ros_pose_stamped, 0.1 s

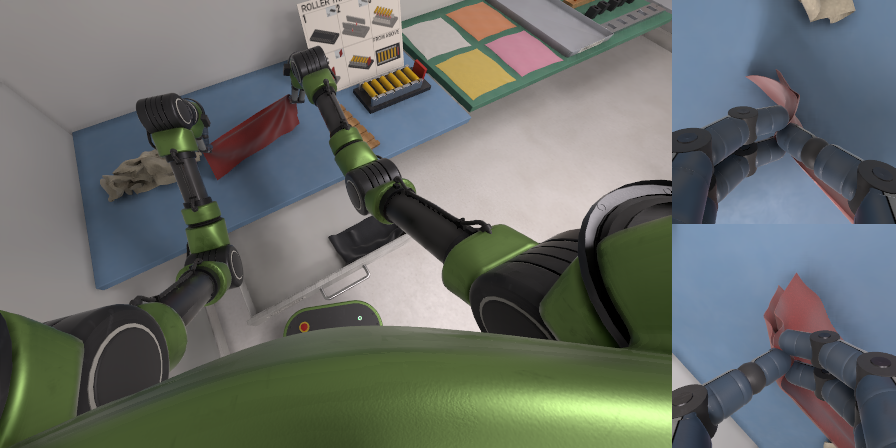R 836 20 957, 32 24 -92, -94 -2 -33, 0, tips 0 -4 140, 12 6 143, -12 7 144. L 668 298 957, 19 15 -97, 97 -16 16, 0, tips 0 4 141, 12 -6 144, -12 -5 144. Base. Head -9 66. Camera 95 -8 1544, 40 -6 -91, -15 -99 0
right_pose: {position: {x: 0.8358, y: 0.0198, z: 0.9570}, orientation: {x: -0.714, y: 0.670, z: -0.033, w: 0.200}}
right_gripper: {position: 0.0000}
right_thumb: {thumb_x: 0.0000, thumb_y: -0.0044, thumb_z: 0.1402}
right_index: {index_x: 0.0115, index_y: 0.0055, index_z: 0.1434}
right_middle: {middle_x: -0.0115, middle_y: 0.0071, middle_z: 0.1437}
left_pose: {position: {x: 0.6678, y: 0.2983, z: 0.9573}, orientation: {x: 0.753, y: 0.647, z: 0.120, w: 0.006}}
left_gripper: {position: 0.0000}
left_thumb: {thumb_x: 0.0000, thumb_y: 0.0040, thumb_z: 0.1412}
left_index: {index_x: 0.0115, index_y: -0.0057, index_z: 0.1436}
left_middle: {middle_x: -0.0115, middle_y: -0.0053, middle_z: 0.1440}
base: {forward: 0.0000, left: 0.0000, turn_left: 0.000}
head: {pan: -0.149, tilt: 1.149}

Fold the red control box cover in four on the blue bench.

right_pose: {position: {x: 0.8549, y: 0.0407, z: 0.9713}, orientation: {x: -0.717, y: 0.655, z: -0.043, w: 0.234}}
right_gripper: {position: 0.0003}
right_thumb: {thumb_x: 0.0000, thumb_y: 0.0133, thumb_z: 0.1299}
right_index: {index_x: 0.0115, index_y: -0.0100, index_z: 0.1353}
right_middle: {middle_x: -0.0115, middle_y: -0.0098, middle_z: 0.1355}
left_pose: {position: {x: 0.6657, y: 0.3090, z: 0.9714}, orientation: {x: 0.750, y: 0.645, z: 0.144, w: 0.007}}
left_thumb: {thumb_x: 0.0000, thumb_y: -0.0155, thumb_z: 0.1286}
left_index: {index_x: 0.0115, index_y: 0.0103, index_z: 0.1357}
left_middle: {middle_x: -0.0115, middle_y: 0.0121, middle_z: 0.1349}
base: {forward: -0.0002, left: 0.0001, turn_left: 0.000}
